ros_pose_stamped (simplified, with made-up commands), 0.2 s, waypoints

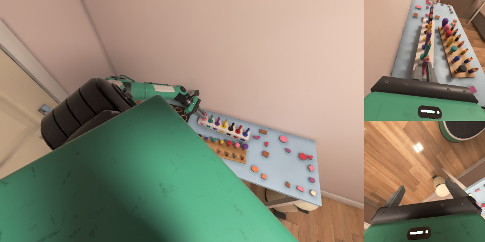R 408 -560 255, 0 0 -100, 0 100 0, 110. L 542 407 70, 37 -73 -57, -89 -45 1, 12. Base. Head 52 57. Camera 97 55 863, 33 43 -84, 79 -62 0
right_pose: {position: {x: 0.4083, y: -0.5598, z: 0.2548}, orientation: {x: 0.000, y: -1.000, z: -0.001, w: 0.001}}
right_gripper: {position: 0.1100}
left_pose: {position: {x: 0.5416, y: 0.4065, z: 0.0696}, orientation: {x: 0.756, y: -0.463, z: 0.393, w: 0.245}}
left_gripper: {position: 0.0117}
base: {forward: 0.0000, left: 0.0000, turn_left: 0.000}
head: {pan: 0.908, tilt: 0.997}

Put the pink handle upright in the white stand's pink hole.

right_pose: {position: {x: 0.4085, y: -0.5595, z: 0.2550}, orientation: {x: 0.000, y: -1.000, z: -0.001, w: 0.001}}
left_pose: {position: {x: 0.5417, y: 0.4059, z: 0.0691}, orientation: {x: 0.754, y: -0.465, z: 0.396, w: 0.243}}
left_gripper: {position: 0.0267}
